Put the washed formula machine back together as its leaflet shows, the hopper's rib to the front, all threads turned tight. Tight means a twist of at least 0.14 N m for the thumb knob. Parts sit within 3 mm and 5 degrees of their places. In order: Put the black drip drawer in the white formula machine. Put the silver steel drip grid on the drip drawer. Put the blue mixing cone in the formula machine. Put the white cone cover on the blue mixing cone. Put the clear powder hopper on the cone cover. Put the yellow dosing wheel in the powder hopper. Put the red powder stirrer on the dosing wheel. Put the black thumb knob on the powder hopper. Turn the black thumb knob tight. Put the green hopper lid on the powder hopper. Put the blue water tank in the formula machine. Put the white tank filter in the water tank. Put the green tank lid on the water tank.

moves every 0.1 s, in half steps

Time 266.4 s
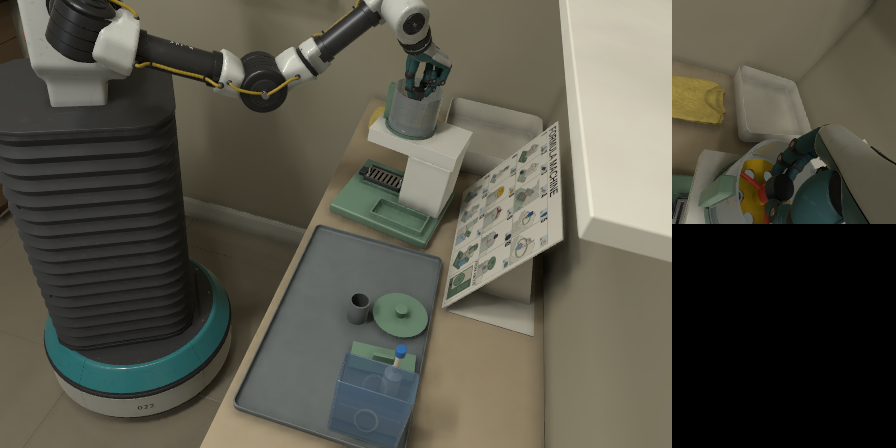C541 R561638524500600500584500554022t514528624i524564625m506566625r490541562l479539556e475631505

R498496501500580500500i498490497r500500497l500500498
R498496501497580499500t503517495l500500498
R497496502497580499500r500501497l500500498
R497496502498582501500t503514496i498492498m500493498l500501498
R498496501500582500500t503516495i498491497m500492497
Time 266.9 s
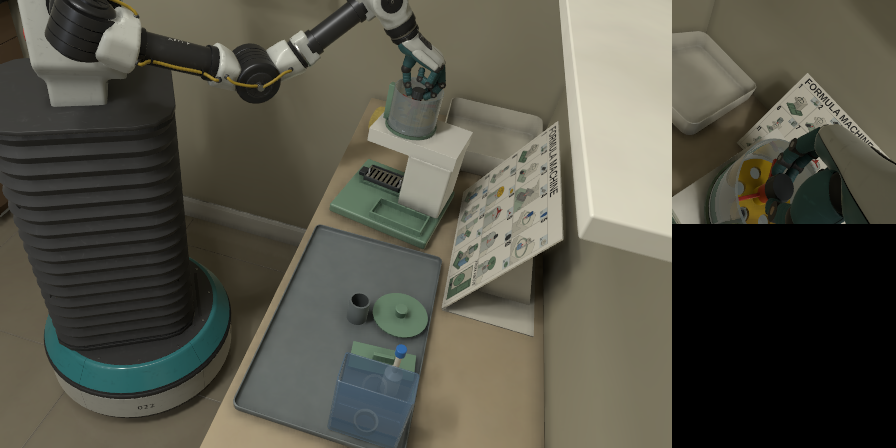C541 R561638524500600500599500484022t515528624i524564625m506565625r490541558l479540553e470631516

R498496501499580498500t503517495i498490497r499501498l500501499
R498496501497580499500l500501499
R498494501498576501500t502512497i499493498m500495498
R498494501500548500500t501504499i500498499m500498499r500500501
R497494502499512498500t500499500i500501500m500501500l500499501
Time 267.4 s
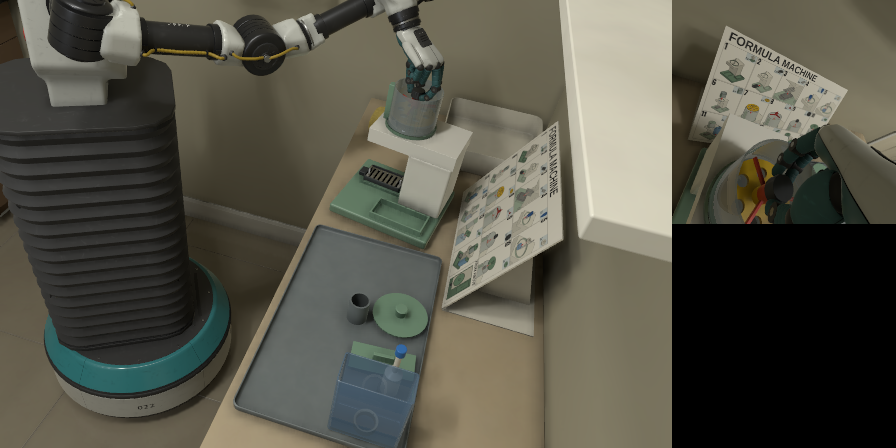C541 R562638524500600499570500428023t515527624i524564625m506565625r490542556l478541551e472618522

R497494502500468500500t501497500i500503500m500503500
R497496502500434500500t501496500i500505500m500505500
R496498500500414500500t500496500i500506500m500505500r500498503l501499503
R496498500500408500500t500498500m500503500r501497504l501499504
R497496499500406500500r500499506l501500503
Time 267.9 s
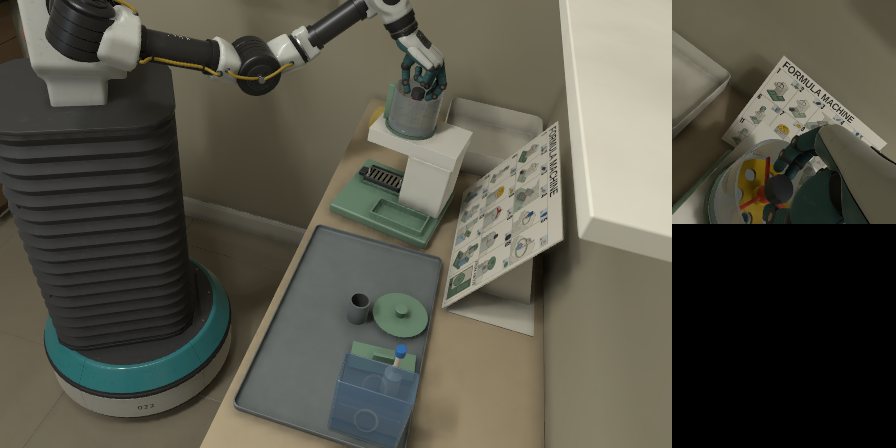C541 R561638524500600499597500476034t515522624i524571625m506571625r490540560l479539554e470630518

R497496502500406500500l500501503
R497498502501406502500r500501503l500500504
R497496502501406502500r500500502l500499503
R496494500503404501500r500500502l500500502
R496496500503406501500l500500501
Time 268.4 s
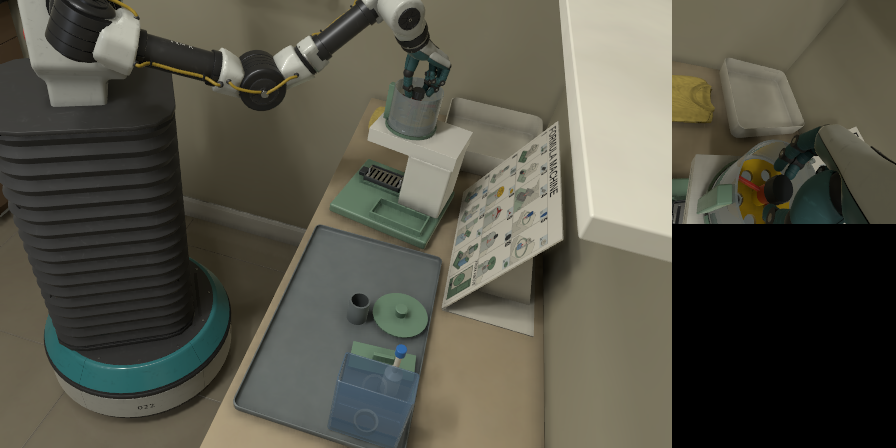C541 R561638524500600499581501558035t516522624i524572625m506571625r490540565l478539559e475629505

R496496500501416502500t499501500
R497496502501432502500
R497496502502440499500
R496496500502454499500
R496496500500476500500
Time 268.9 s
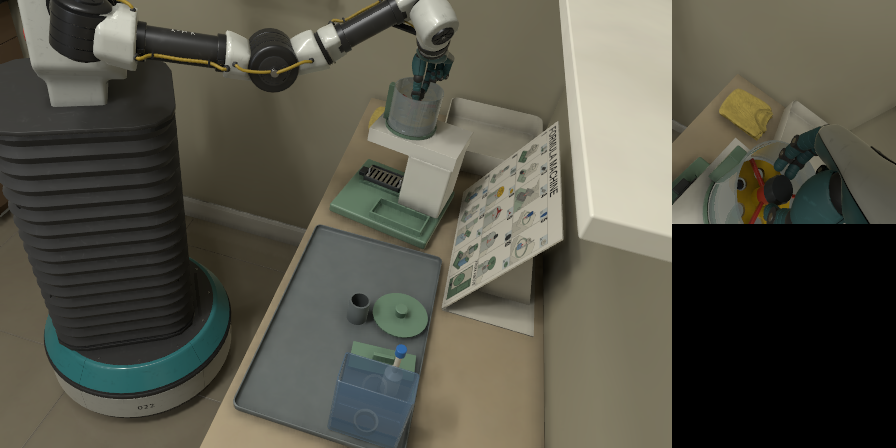C541 R561638524500600499533500594034t515523624i524572625m506571625r490540566l478539560e481613498

R496496500
hold
hold
R496498500500502500500t500505500i500495500m500495500
R496498500500504500500
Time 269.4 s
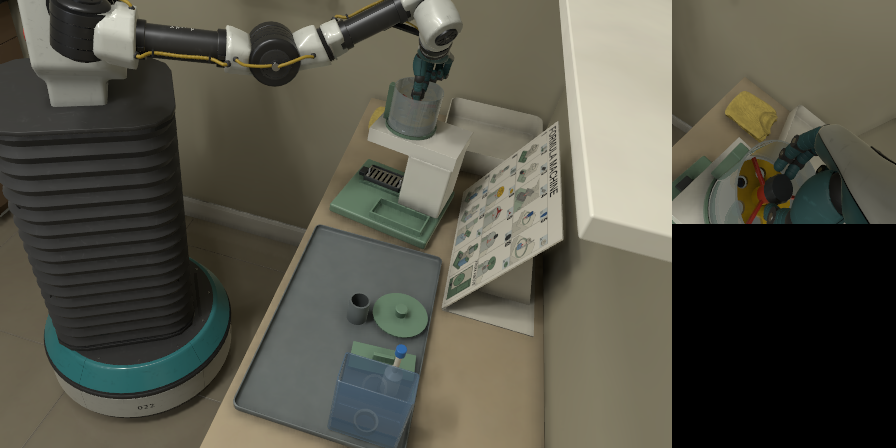C541 R561638524500600499530501595032t515524624i524571625m506570625r490540566l478539560e481612498

R496496500500508500500t500505500i500495500m500495500
R497496502500512500500t500499500i500495500m500495500
R495496503500532500500t500499500i500495500m501500500
R495496503500556500500t501505499i499499499m500499499
R496498500500570500500t502514497i499498499m500496498r500501498l501500498
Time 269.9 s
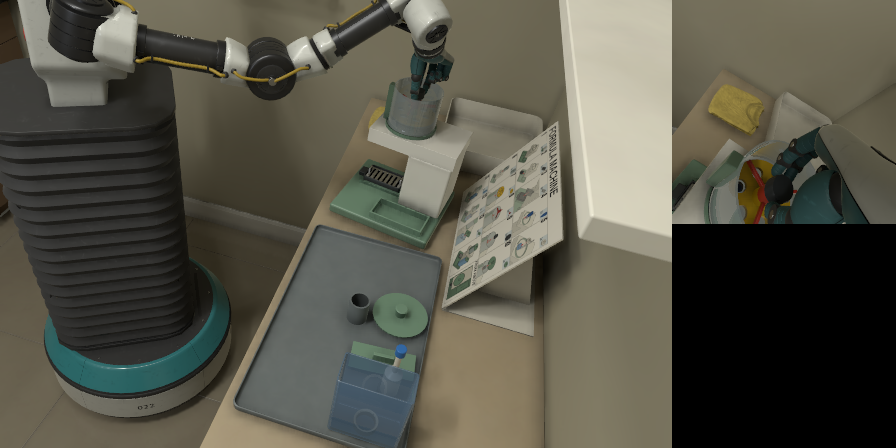C541 R561638524500600500552501585025t514525625i524564626m507566625r490540566l478539560e479622500

R498496501499576498500t502519495i499495498m499492497r500500497
R498496501499580498500i499493498r500500497l501501497
R499496503500580500500t501517495i499492498m500491497r500500497
R499496503500580500500m500491497r500500497l501500498
R499496503497580499500r500500497l500500498
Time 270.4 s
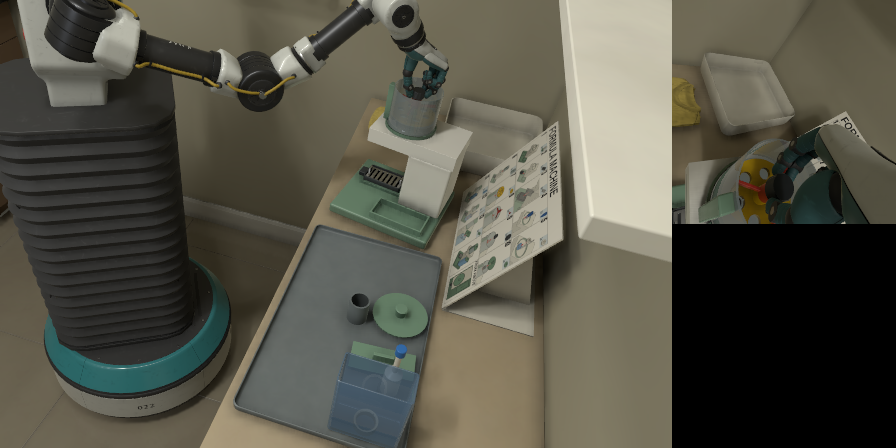C541 R561638524500600500595500530022t515528624i524565625m506566625r490540562l479540556e473632509

R498496501497580499500r500500497l500500498
R498496501497580499500
R498496501497580499500t502517495r500501497l500501498
R498496501500580500500
R498496501500580500500
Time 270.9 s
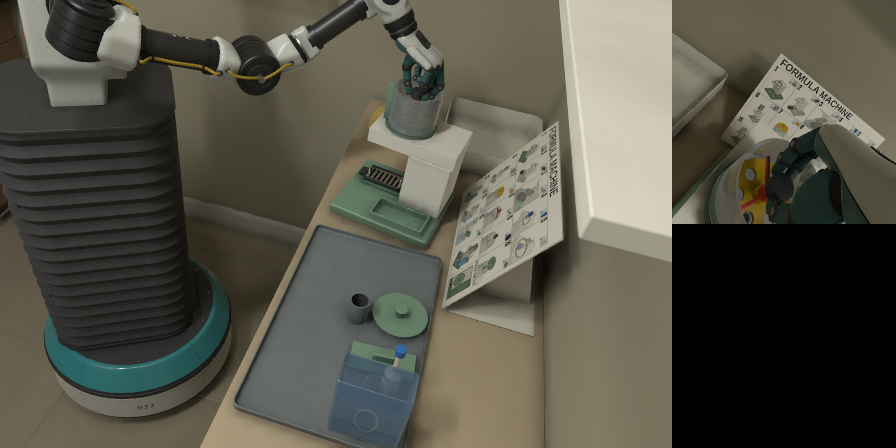C541 R561638524500600500591500459022t515528624i524565625m506566625r490541558l479541553e470628519

R498494501499578498500t502515496i498494498m500492497l500500499
R497494499499554498500t501507498i499497499m500497499
R497494499500520500500t500499500i500501500m500501500r500500501l500500501
R497496499500478500500t500498500i501503500m500503500l500500501
R497496499500440500500t500496500i500505500m500505500
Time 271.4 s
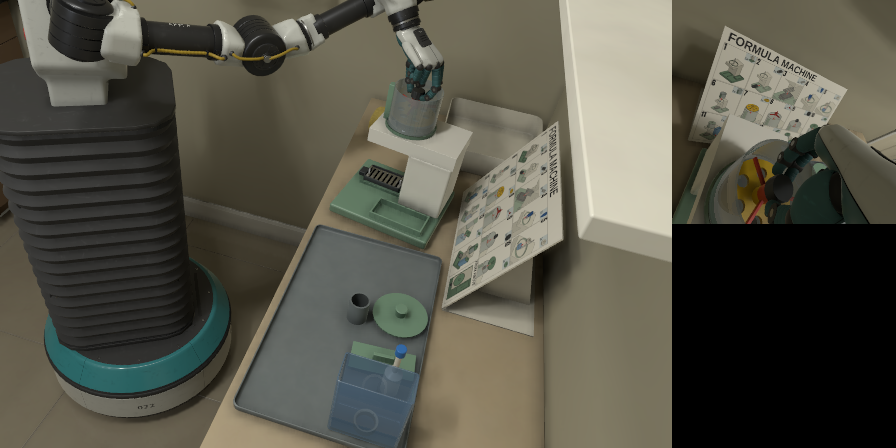C541 R562638524500600500574500433026t515525624i524566625m506567625r491541558l478541553e472621521

R496498500500418500500
R497496502500408500500i500503500
R497496502500406500500r500500502l500500501
R497496502500404500500i500501500r500500503l501498503
R497498502500406500500r500500504
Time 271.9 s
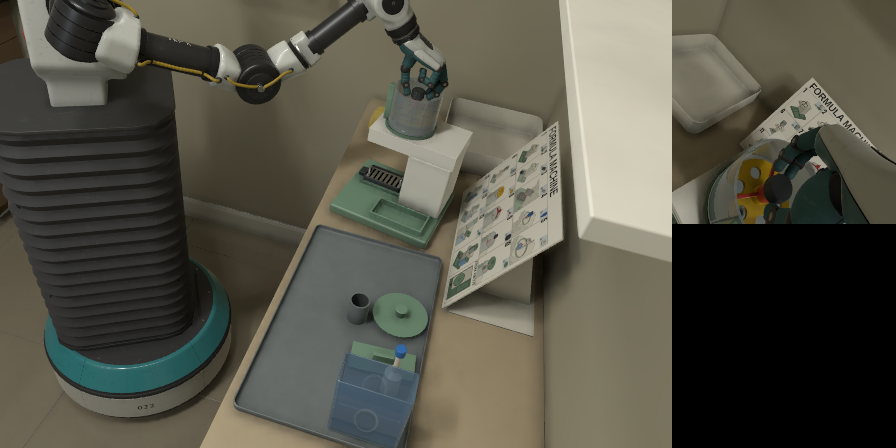C541 R561638524500600499600500507033t515523624i524571625m506571625r491541560l478540554e471632513

R497496502500404500500r499500504l500500502
R497496502501406502500l500500502
R497496502501406502500r500500502
R496496500503414501500t500505500i500496500m500495500r500499503l501499503
R496494500503426501500
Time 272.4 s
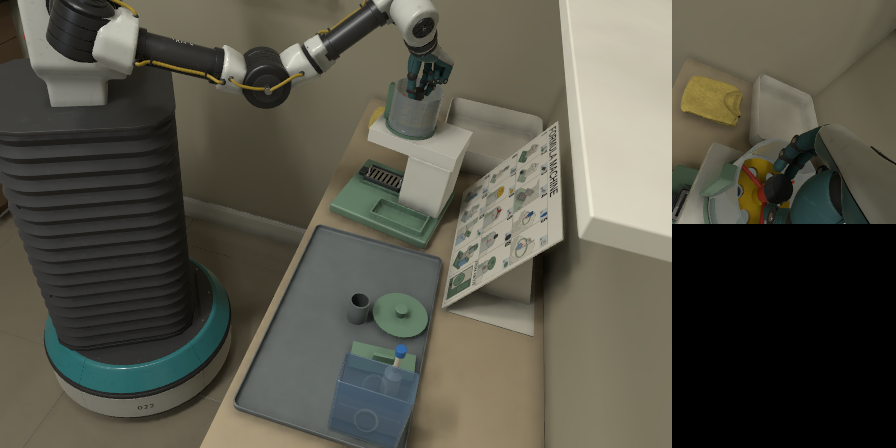C541 R561638524500600499562501579032t515524624i524570625m506570625r490541565l479539558e478625501

R496496500501438502500i500496500m500495500
R495496503500450500500t500499500i500496500m500495500
R495496503500476500500i500496500m500500499
R497496502500506500500t500501500i499500500m500499500
R496496500500538500500t501509498i499499499m500497498r500500499l500501499
